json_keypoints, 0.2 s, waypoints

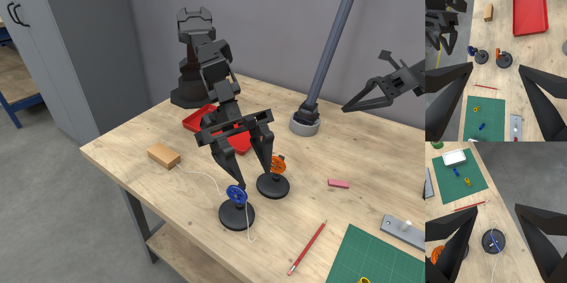R 473 56 206, 29 65 -71, 93 -36 5, 54. L 263 147 277, 26 -62 -74, -94 0 -33, 66. Camera 754 192 537, -60 -48 -64, -62 78 -2
{"right": {"points": [437.9, -21.3, 290.6, 438.6, 69.8, 204.2, 507.0, 43.0, 207.7]}, "left": {"points": [232.4, 221.6, 366.5, 222.7, 147.4, 263.3, 303.9, 147.2, 291.6]}}

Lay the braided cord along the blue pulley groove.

{"done": true}
